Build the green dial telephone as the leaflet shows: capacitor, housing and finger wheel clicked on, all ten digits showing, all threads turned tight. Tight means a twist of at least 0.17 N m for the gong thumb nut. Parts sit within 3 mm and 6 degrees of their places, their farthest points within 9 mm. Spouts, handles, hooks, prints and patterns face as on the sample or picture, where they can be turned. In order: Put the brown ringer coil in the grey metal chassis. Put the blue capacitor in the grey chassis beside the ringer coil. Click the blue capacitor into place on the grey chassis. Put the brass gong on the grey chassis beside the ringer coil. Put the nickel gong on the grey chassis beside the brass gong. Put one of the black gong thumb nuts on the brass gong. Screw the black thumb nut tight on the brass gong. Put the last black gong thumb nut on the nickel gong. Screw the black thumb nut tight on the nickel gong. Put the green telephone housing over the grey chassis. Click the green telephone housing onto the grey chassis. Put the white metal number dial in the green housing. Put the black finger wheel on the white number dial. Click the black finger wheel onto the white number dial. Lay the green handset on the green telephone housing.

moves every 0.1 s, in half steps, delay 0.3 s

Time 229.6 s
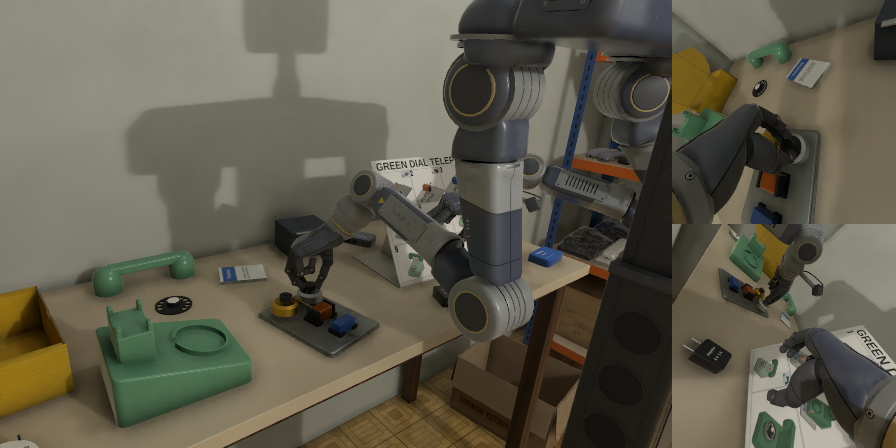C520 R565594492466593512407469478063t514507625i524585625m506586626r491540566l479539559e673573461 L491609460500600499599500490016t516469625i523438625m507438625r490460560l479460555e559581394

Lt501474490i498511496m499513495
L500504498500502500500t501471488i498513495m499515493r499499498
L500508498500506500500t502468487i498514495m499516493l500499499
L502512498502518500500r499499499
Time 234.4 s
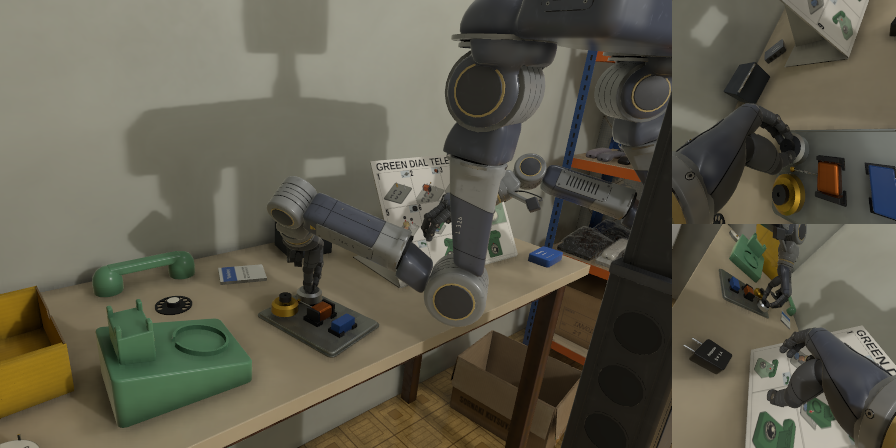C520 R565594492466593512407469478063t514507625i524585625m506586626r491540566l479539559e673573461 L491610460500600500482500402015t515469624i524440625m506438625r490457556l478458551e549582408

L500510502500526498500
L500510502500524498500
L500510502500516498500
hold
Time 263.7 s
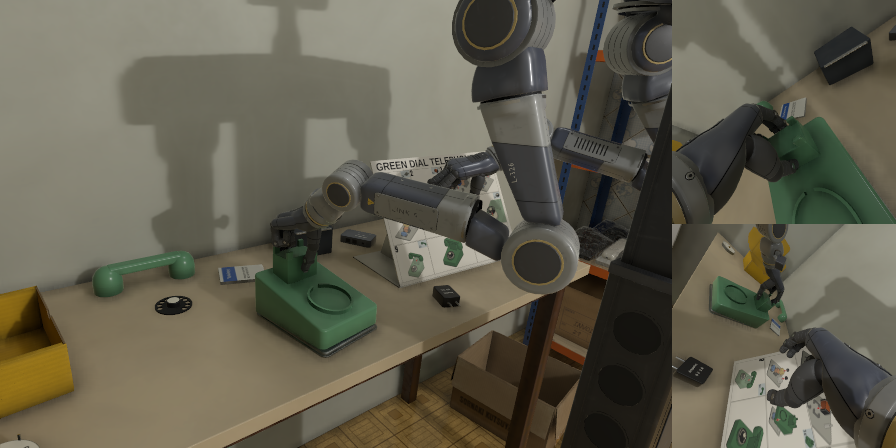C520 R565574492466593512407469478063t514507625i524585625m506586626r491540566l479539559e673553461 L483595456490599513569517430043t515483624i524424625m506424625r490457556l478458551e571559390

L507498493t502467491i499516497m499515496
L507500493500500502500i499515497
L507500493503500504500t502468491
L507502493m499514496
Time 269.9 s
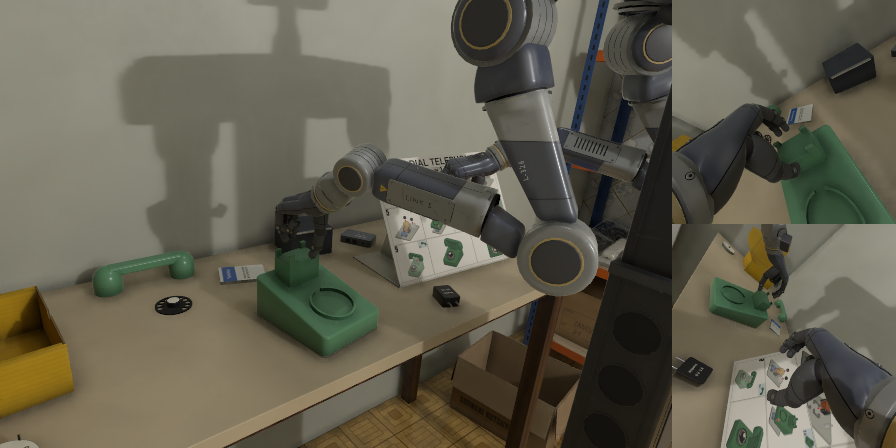C520 R565574492466593512407469478063t514507625i524585625m506586626r491540566l479539559e673553461 L487584452485598517572522434051t515487625i524421626m506422625r490460566l478461559e575555383

L520500478500486502500t500496500i500506500m500505500
L521500480502486502500t500495500i500506500m500505500
L521500480502488502500t500495500i500506500m500505500
L521500480502488502500t500495500i500506500m500505500
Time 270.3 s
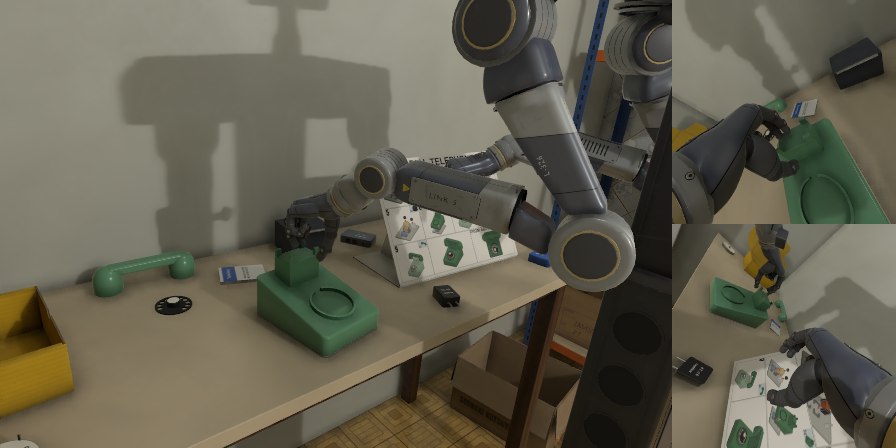C520 R565574492466593512407469478063t514507625i524585625m506586626r491540566l479539559e673553461 L491584447482597515578523442040t515483625i524428626m506428625r490460566l478461559e583550379

L519502480500488500500t500495500i500506500m500505500
L517506481500490498500t500495500i500506500m500505500
L516514485499492496500t500494500i500506500m500505500
L510520490499494496500t500494500i500506500m500505500
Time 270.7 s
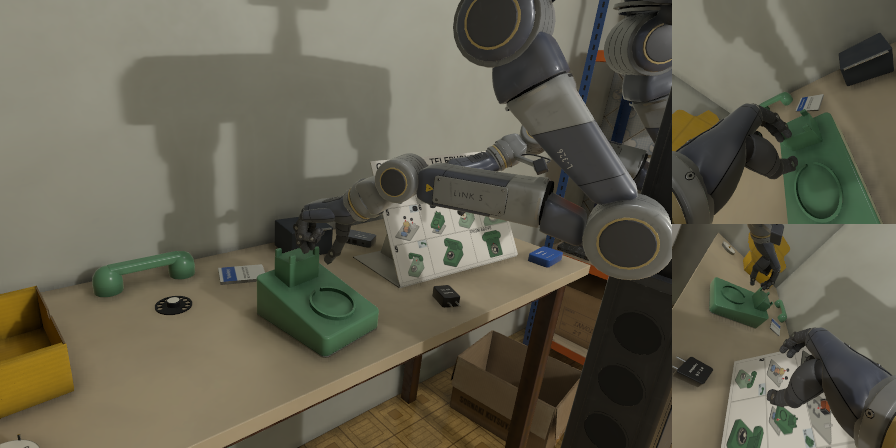C520 R565574492466593512407469478063t514507625i524585625m506586626r491540566l479539559e673553461 L495584443480597515583525450028t515477625i524435626m506434625r490460566l478461559e591545378

L505524493497496494500t500494500i500506500m500505500
L501526496497498492500t500494500i500506500m500505500
L500528500497500492500t500494500i500506500m500505500
L500528500495500493500t500494500i500506500m500505500
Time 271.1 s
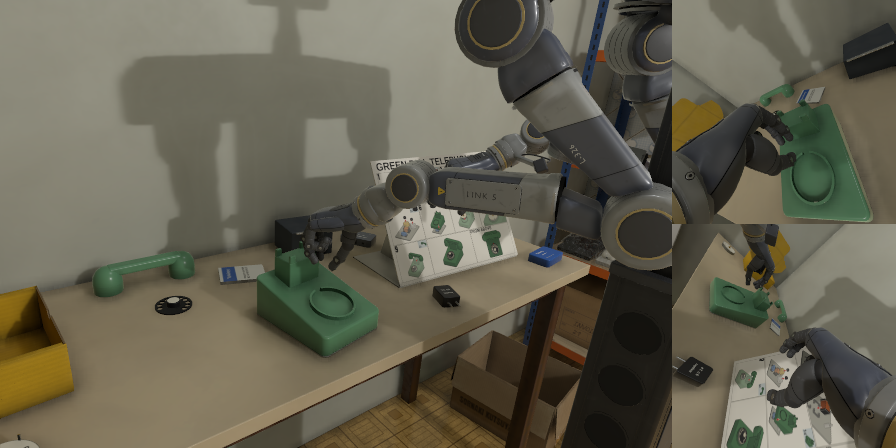C520 R565574492466593512407469478063t514507625i524585625m506586626r491540566l479539559e673553461 L498589440482598513586522454014t515470625i524442626m506440626r490460566l478461559e594543379

L500528500495500493500t500494500m500505500
L498526500497500494500t500494499m500505499
L500526498497500494500t500494499
L500524498497500494500t500493497i499504498m500503498
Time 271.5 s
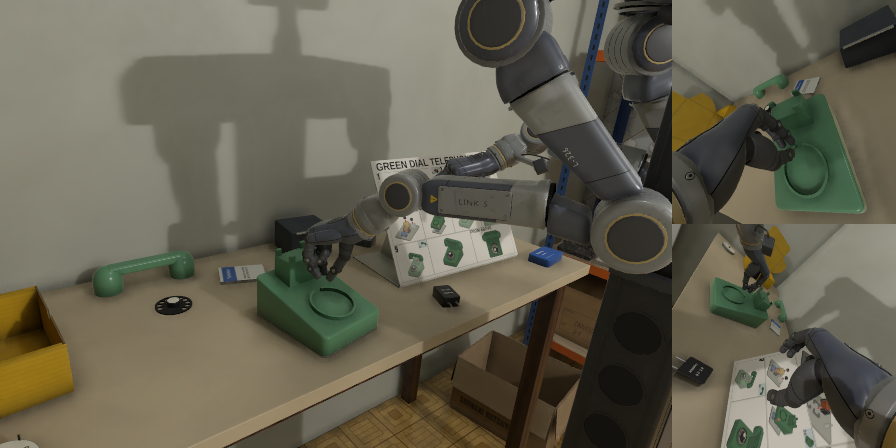C520 R565574492466593512407469478063t514507625i524585625m506586626r491540566l479539559e673553461 L498595440488599509587515453001t515463625i524449626m506446626r490460566l478461559e592546380

L500524500t502481492i497510495m500508495r500500498l501499498
L500524500t503472486i496514493m499513493r500500497
L500516498t502482492i497509496m499508496l501499497
Lt501492497i498504498m499503498r500500497
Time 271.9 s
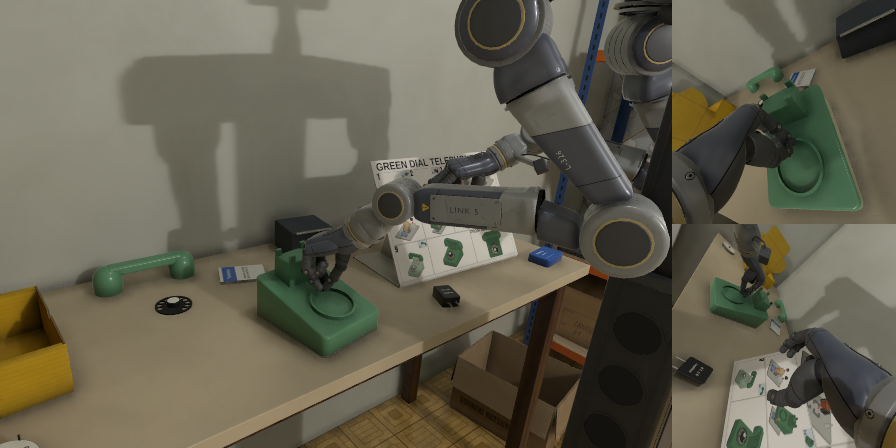C520 R565574492466593512407469478063t514507625i524585625m506586626r491540566l479539559e673553461 L498601440492599508588511453000t515458623i524451625m506450624r490460565l479461559e590547381

Lt500502501i498499501m500499501r500500497l500500498
Li499500500l500500498
L502500500r500500497l500500498
L502504500r500499498
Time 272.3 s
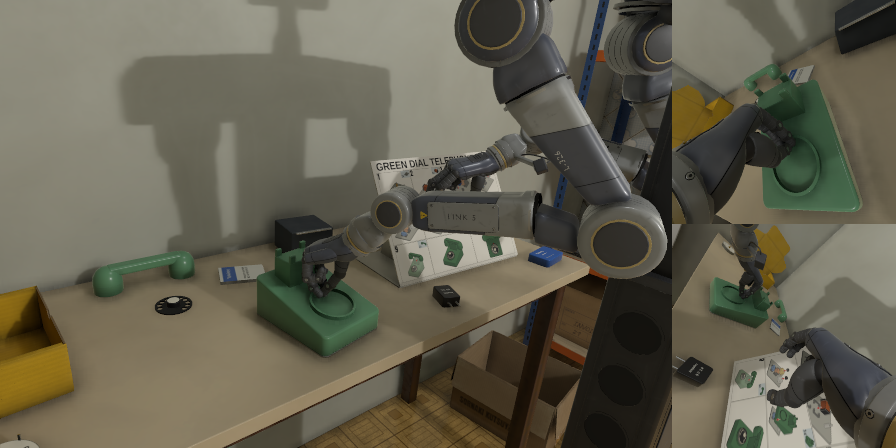C520 R565574492466593512407469478063t514507625i524585625m506586626r491540566l479539559e673553461 L498603440491599508588511453000t515456623i524450625m506450624r490460562l479460556e590547381

L500510500t501499499r500499499
L500512498t501498499r500499501
L502516498l500500501
L502518498i501498500
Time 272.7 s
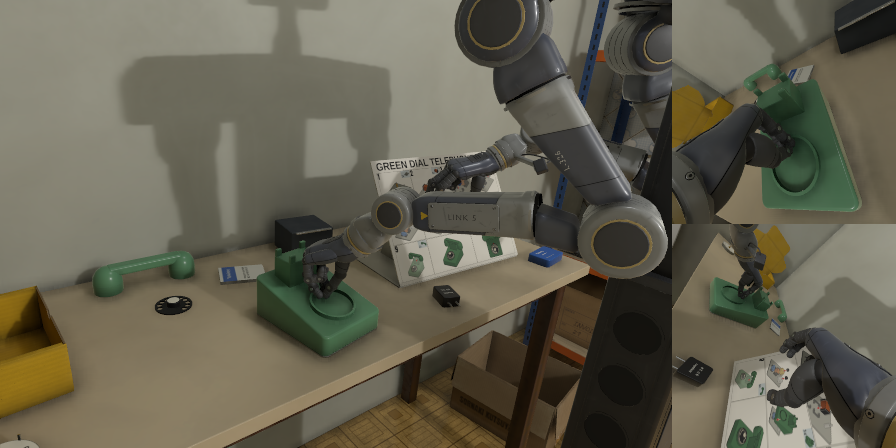C520 R565574492466593512407469478063t514507625i524585625m506586626r491540566l479539559e673553461 L498604440491599508588512453000t515459624i523452625m506451624r490459559l479460554e590547381

L502522498m500498501
Lt502486494i499503498m499503498
L502524498t504472486i497510494m499510494
Lt506462478i495516491m498515490r500499498l500499499
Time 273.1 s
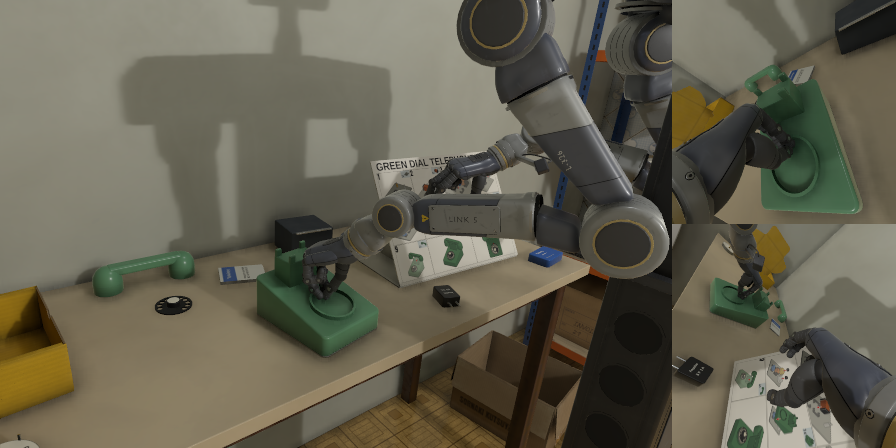C520 R566574492466593512407469478063t514507625i524585625m506586626r491540566l479539559e673553461 L498604441490599509587513453000t515460624i523453625m506452624r490459560l478460555e590547381

Lm499514491r500499497l500499498
Lt505466480i493513493
Li495515492r499499497l500499498
Ll500499498
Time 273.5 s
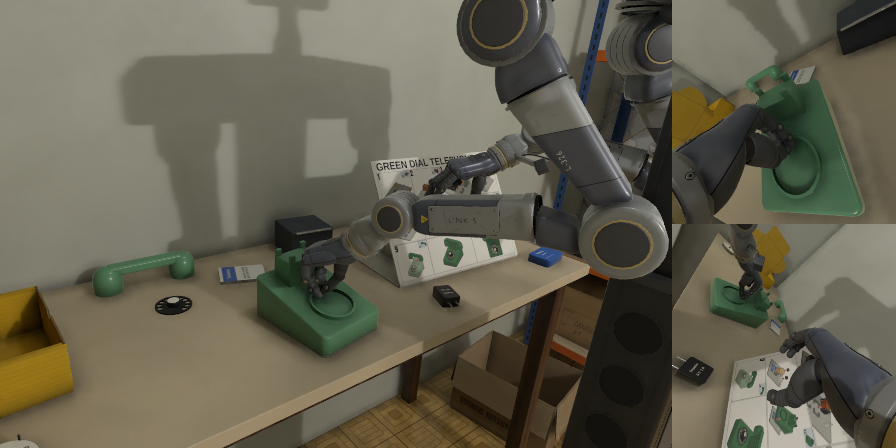C520 R565574492466593512407469478063t514507625i524585625m506586626r491540566l479539559e673553461 L497604441490599509587513453000t515455622i523454624m506454622r490458559l478459554e589547381

L503530495
L503534493
L503536493t506468480i496514492m498512492r500499499
L503538493t504476486i498510495m499508495r500499498l500499498
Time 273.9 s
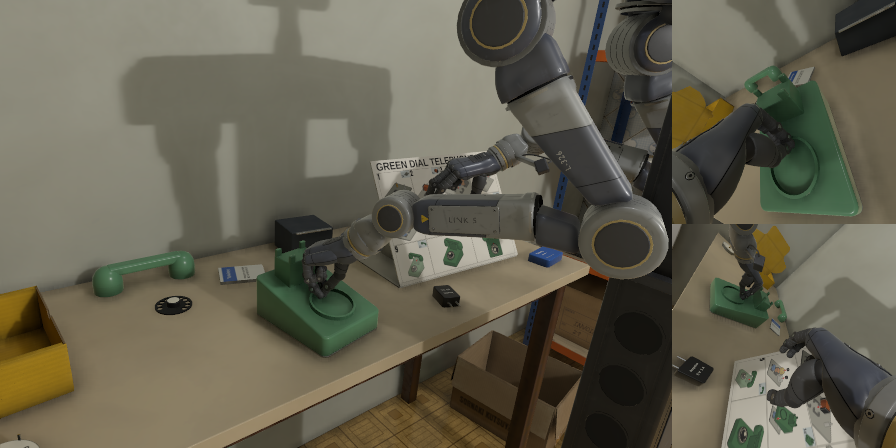C520 R566574492466593512407469478063t514507625i524585625m506586626r491540566l479539559e673553461 L497604441490599509587514453000t514455622i522454624m506454622r489457556l478458551e589548381

Lt502484491i499505497m498504498
Lt500492495i499500500m498500500r500499498
Lt501484492i498502499m498503499
Lt505470483i496510495m499509495r500500501l501501501
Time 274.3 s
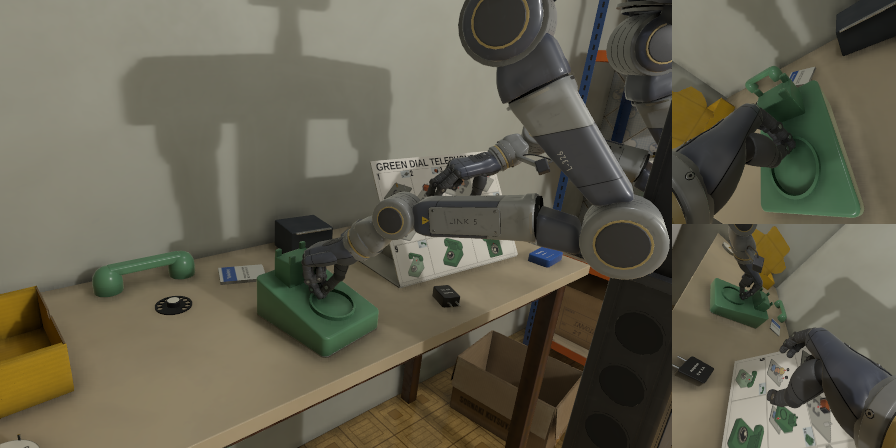C520 R566574492466593512407469478063t514507625i524585625m506586626r491540566l479539559e673553461 L497604441489599510587514454000t516455622i525456623m507454622r490456555l478457550e589548381

L503534493t506467480i496512493m499512492
L503520493i496513492m499512492
L498500490i498515492
L495484493495500497500t504475486i499512494m498507495r500501502l500501501
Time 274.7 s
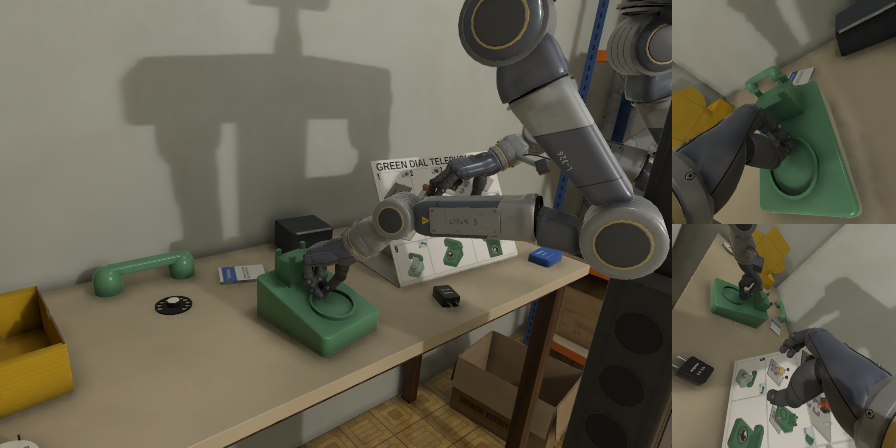C520 R566574492466593512407469478063t514507625i524585625m506586626r491540566l479539559e673553461 L498604442490599510587514453000t514456622i521454624m507454622r490456555l478458550e589548381

L496468499t502498497i502494500m499491501r500501503l501501503
L502472500t501518502i504481502m500479504r500503508l501503507
L504488499t501523502i506483501m499477504r500502509l501502505
Lt499522503i503484501m499482504
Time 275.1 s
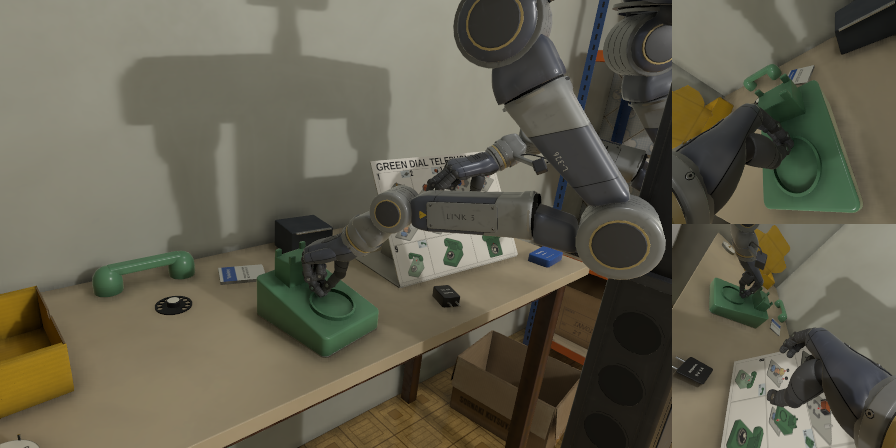C520 R565574492466593512407470478063t514507625i524585625m506586626r491540566l479539559e672553461 L497601441492599507588511453000t514455621i519448625m506452622r490457557l478459551e589548381

Li501492500r500501503l500500502
Lt500503501i500497500m500498500r500500501
hold
Li499501500l501500502
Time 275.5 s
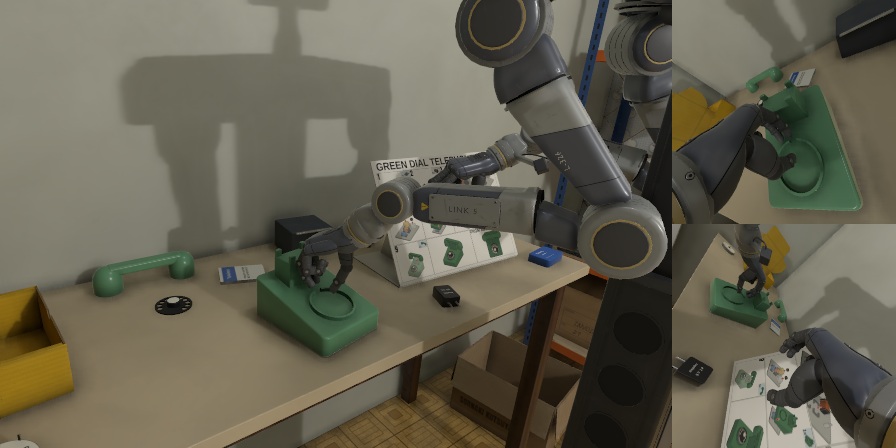C520 R565574492466593512407469478063t514507625i524585625m506586626r491540566l479539559e673553461 L498599441492599507588511453032t515476623i525430626m505429626r490460565l478461557e589547381

L500500500t500499500m501501500
hold
Lt500499500i500501499
L500502498
hold
L500490498t500507500i500492500m500493499
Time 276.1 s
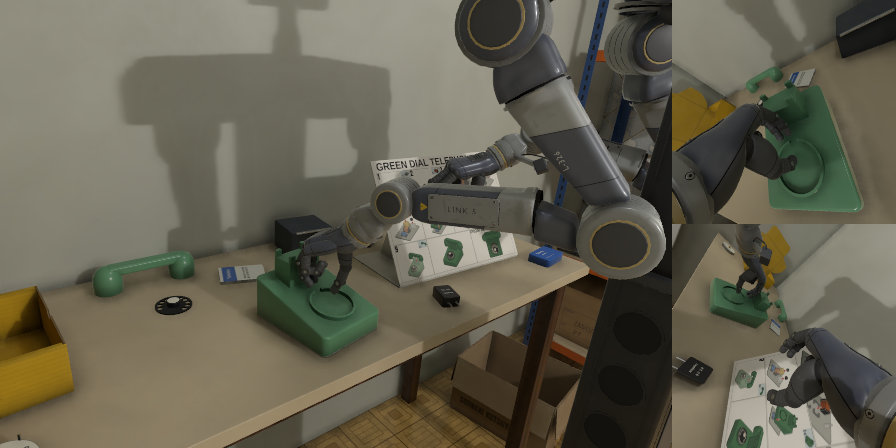C520 R565574492466593512407469478063t514507625i524585625m506586626r491540566l479539559e673553461 L498599441492599507588511453032t515477624i524430626m506430626r490460566l479461559e589548381

L504466497500502502500t500516500i500484500m500485499
L513450494503504506500t500523500i500477500m500477499
L532444486508512513500t500526500i499478500m500475500
L547446491511520518500
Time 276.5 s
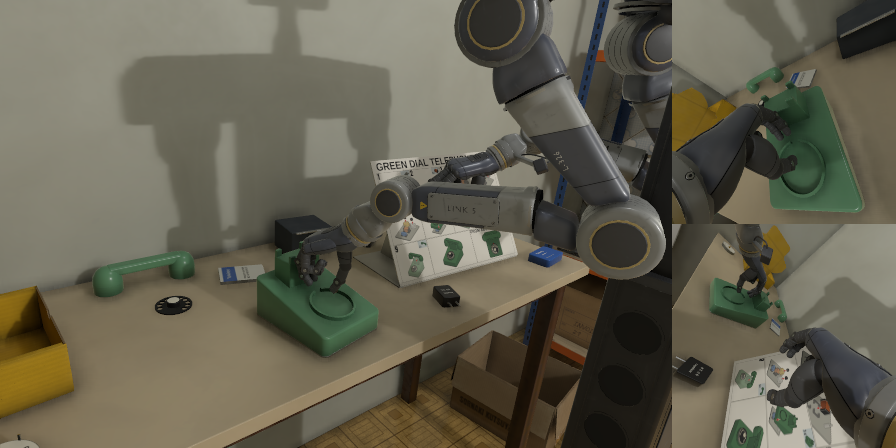C520 R565574492466593512407469478063t514507625i524585625m506586626r491540566l479539559e673553461 L498596440491599507587511452043t515482624i524424625m506424625r490460566l479461559e590547381

L548454520511526516500i500490500
L544464551510530512500
L537474579507530507500
L532478596507530503500
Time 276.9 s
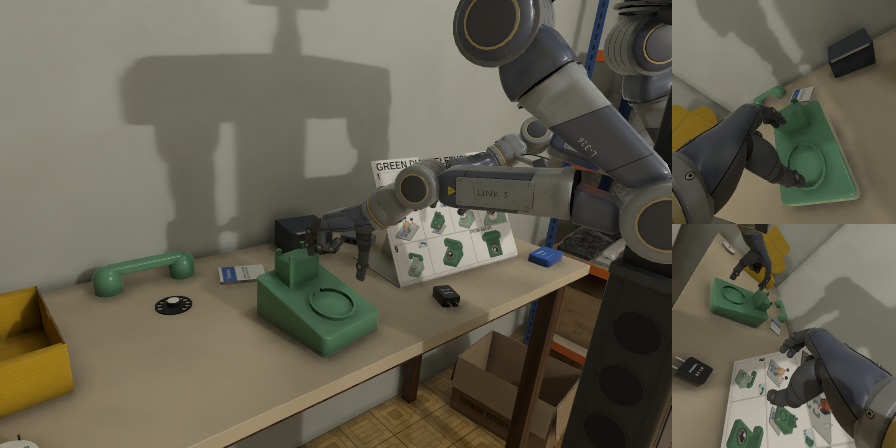C520 R565574492466593512407469478063t514507625i524585625m506586626r491540566l479539559e673553461 L506584441482597516578524442092t515507624i523401625m506400625r490460566l479461559e596536369

L531478600507532503500
L532480596507532503500
L531480590507530503500
L527482578505526503500
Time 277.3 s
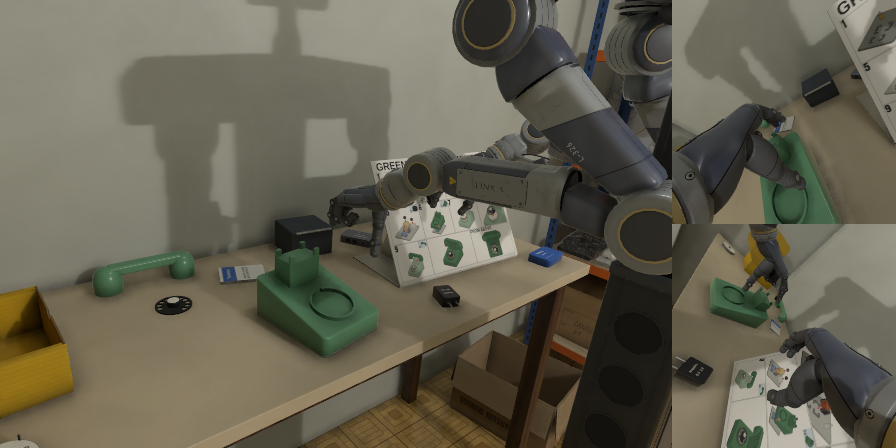C520 R565574492466593512407469478063t514507625i524585625m506586626r491540566l479539559e673553461 L514579461483595526561531427095t515508624i524398625m506399625r490460566l479461559e588543369

L521486557505518503500
L512492534504512501500
L506496513
hold
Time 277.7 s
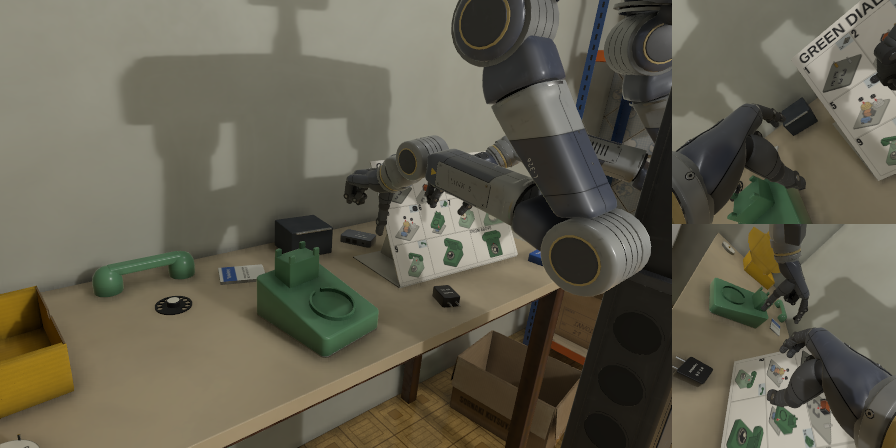C520 R565574492466593512407469478063t514507625i524585625m506586626r491540566l479539559e673553461 L519575479486594532545535418095t515508624i524398625m506399625r490460566l479461559e576552375

L500498498
hold
hold
B499502500
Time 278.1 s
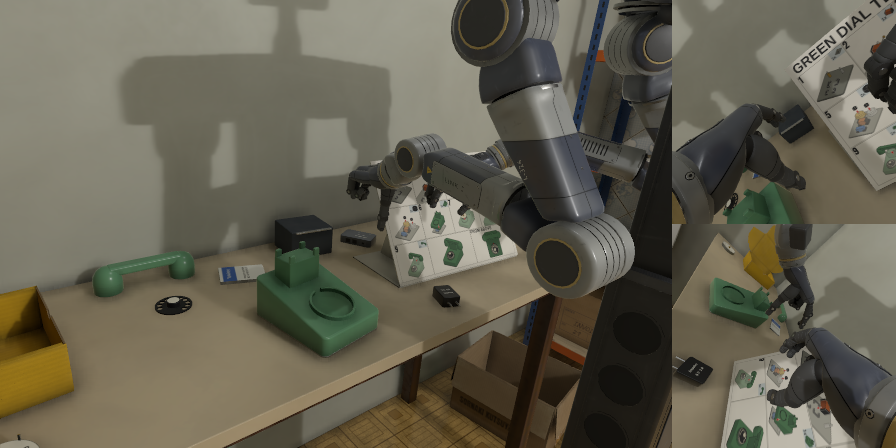C520 R565574492466593512407469478063t514507625i524585625m506586626r491540566l479539559e673553461 L520574481487593533543536417095t515508624i524398625m506399625r490460566l479461559e575553376

B495510500
B488523500
B481535500
B476544500
B473549500
